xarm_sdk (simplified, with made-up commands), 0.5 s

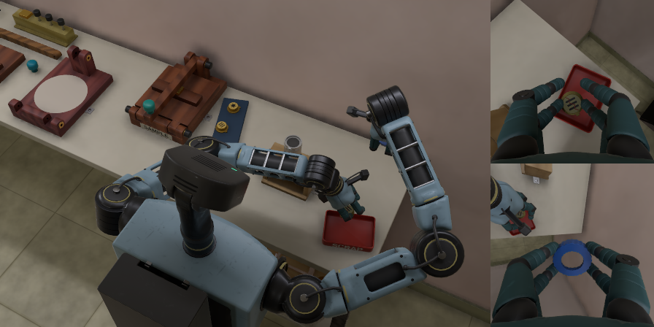R 524 -241 350, 46 -1 -89, 88 9 46, 36, tips 18 -26 131, 19 26 131, -19 28 131, -19 -28 131. L 460 -213 105, 34 -38 -86, -75 -66 0, 21, tips 19 19 131, 19 -18 131, -19 -20 131, -19 21 131. Base. Camera -400 -366 1399, 53 29 -80, 47 -88 -1
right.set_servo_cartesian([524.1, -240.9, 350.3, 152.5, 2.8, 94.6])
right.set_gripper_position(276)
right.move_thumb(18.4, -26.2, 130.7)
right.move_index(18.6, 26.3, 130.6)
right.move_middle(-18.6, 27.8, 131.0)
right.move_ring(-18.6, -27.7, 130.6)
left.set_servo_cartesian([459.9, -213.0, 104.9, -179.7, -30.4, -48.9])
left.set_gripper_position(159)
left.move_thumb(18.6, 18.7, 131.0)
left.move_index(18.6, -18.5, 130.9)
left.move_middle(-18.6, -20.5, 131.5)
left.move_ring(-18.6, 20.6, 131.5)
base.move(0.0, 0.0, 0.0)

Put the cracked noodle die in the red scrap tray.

right.set_gripper_position(160)
right.move_thumb(17.7, -14.6, 128.3)
right.move_index(20.6, 7.2, 124.6)
right.move_middle(-16.6, 6.7, 124.9)
right.move_ring(-16.6, -6.7, 123.7)
left.set_servo_cartesian([449.9, -238.8, 37.6, -179.8, -31.0, -51.3])
left.move_thumb(18.6, 18.6, 131.0)
left.move_index(18.6, -18.9, 130.9)
left.move_middle(-18.6, -4.5, 126.5)
left.move_ring(-18.6, 4.6, 126.5)
